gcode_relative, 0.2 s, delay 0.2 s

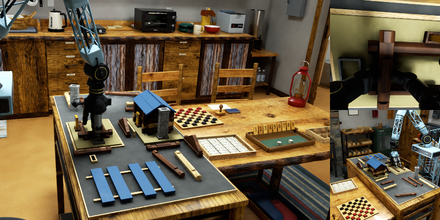R 496 -77 913, -1 6 -100, 0 100 6, 17, tips 0 -22 175, 30 100 175, 0 19 177, -30 100 175. Camera 226 -1469 1564, 37 86 -36, 93 -37 7

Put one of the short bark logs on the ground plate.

G91 G1 X0.2 Y-0.1 Z-0.6 A0.0 B0.0 C0.0 S19.6
M100 (thumb) 0.0 -18.1 7.0
M100 (middle) 0.0 28.5 12.3
